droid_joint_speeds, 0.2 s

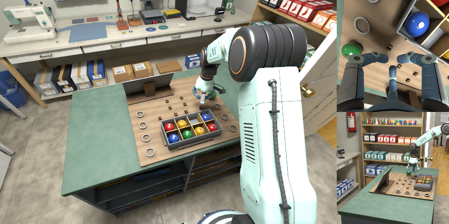R joints 15 37 83 2 53 -107, 546 -152 950, 0 -1 -100, -1 100 -1, 21, tips 0 -19 133, 16 9 133, -16 9 133. Torso joints 289. Base. Camera 45 187 1536, 62 -19 -76, -30 -95 0

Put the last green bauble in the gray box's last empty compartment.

[0.25, 0.49, -0.95, 0.06, 0.54, -0.29, 0.85, 0.000, 0.000, 0.000, 0.000, 0.000, 0.000, 0.000, 0.000, 0.000, 0.000, 0.000, 0.000, 0.00]
